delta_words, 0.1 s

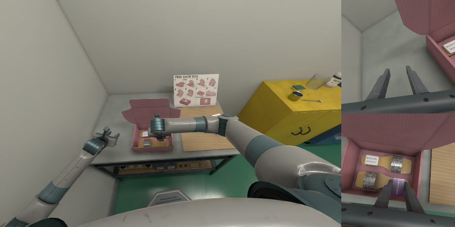R -63 705 380, -1 95 30, 100 0 5, 34. L -408 728 412, -10 72 69, 95 27 -14, 49. Base. Head -8 50. Camera 835, 0 77 64, 100 0 0

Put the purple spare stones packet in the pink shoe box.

R right 1 down 51 close 5 L right 0 tipaway 0 B500500500
